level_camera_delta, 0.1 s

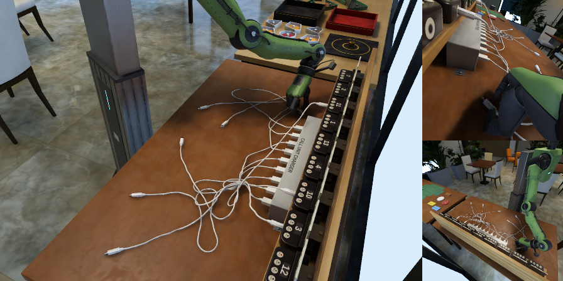R 339 730 1014, 14 97 -17, -74 -1 -68, 12, tips 17 28 107, 17 66 108, 7 43 74, -10 40 66. Base. Camera 1536, 0 65 76, 100 -1 0

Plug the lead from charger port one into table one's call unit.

R500508500501501500500t500500500i500500500m500500500r500500500 B500500500
